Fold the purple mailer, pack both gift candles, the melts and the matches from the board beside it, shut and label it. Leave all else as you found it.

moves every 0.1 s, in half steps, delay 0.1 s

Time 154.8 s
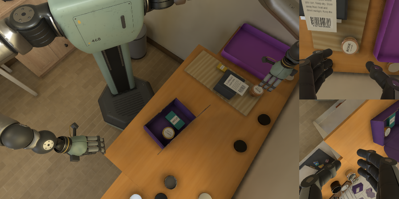C569 R445699269552585499581451533034t500474645i523525647m500525646r477525647e340621303 L654700352507600493565501576071t500545645i523457647m500457647r477457647e598610409

L498504501t500502500i500498500m500498500r500497500
L503544498t500503500i500497500m500497500
L506586495502500499500r500497500e503540468
L503602498e501552469
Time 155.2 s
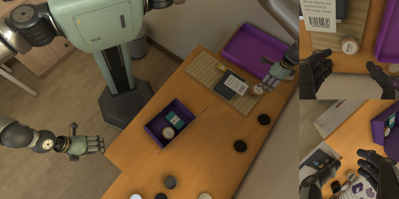C569 R445699270553585498581451533034t500474645i523525647m500525646r477525647e340621303 L654703352508599493565501576073t500546645i523455647m500455647r477456647e598612408

L501594502t500501500e497544474
L500570503
L498546504
L496522501
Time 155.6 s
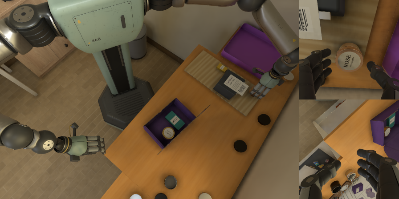C569 R445699270552585498581451533034t500474645i523525647m500525646r477525647e340621303 L655723351508600494565500576076t500548645i523454647m500454647r477454647e598621402

hold
hold
hold
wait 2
L497496502
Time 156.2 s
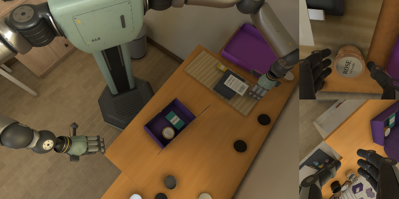C569 R445699270553585498581451533034t500474645i523525647m500525646r477525647e340621303 L654727351508599493565500576076t500548645i523454647m500454647r477454647e598622401

hold
L496496501
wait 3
Lt500497500i500503500m500503500r500503500
Lt500495500i500504500m500505500r500505500
hold
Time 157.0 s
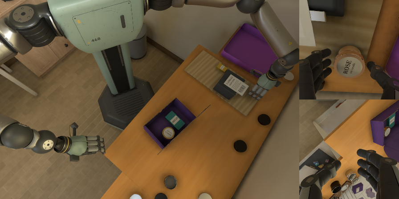C569 R445699270553585498581451533034t500474645i523525647m500525646r477525647e340621303 L654726351508599493565500576075t500547645i523454647m500454647r477455647e598622402

Lt500496500i500504500m500505500r500505500
Lt500496500i500505500m500505500r500505500
Lt500496500m500505500r500505500
Lt500495500i500505500m500505500r500505500
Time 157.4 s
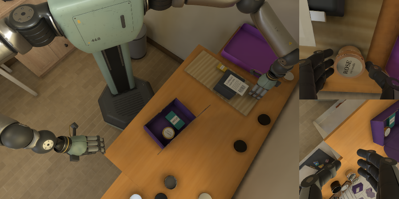C569 R445699270553585498581451533034t500474645i523525647m500525646r477525647e340621303 L654726351508599493565500576065t500543645i523459647m500460647r477461647e598622402

Lt500495500i500505500m500505500r500505500
Lt500501500i500505500m500501500r500505500
Lt500501500i500505500r500505500
Li500506500r500505500
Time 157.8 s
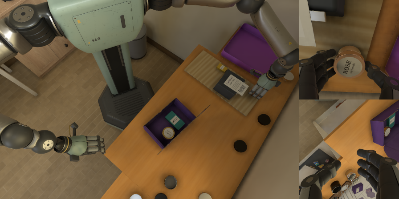C569 R445699270553585498581451533034t500474645i523525647m500525646r477525647e340621303 L654726351508599493565500576060t500540645i523465647m500463647r477466647e598622402

Li500506500r500505500
Li500506500r500505500
Li500506500r500506500
Li500501500r500502500
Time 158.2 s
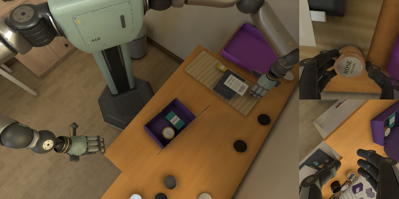C569 R445699270553585498581451533034t500474645i523525647m500525646r477525647e340621303 L654726351508599493565500576061t500541645i523471647m500463647r477471647e598622402

Lt500492499i500503499m500503500r500503499
Lt500485498i500506498m500507499r500505498
Lt500480496i500510497m500509498r500508497
L498484501r500509498
L497460502t500481497i500511498m500510499r500510498
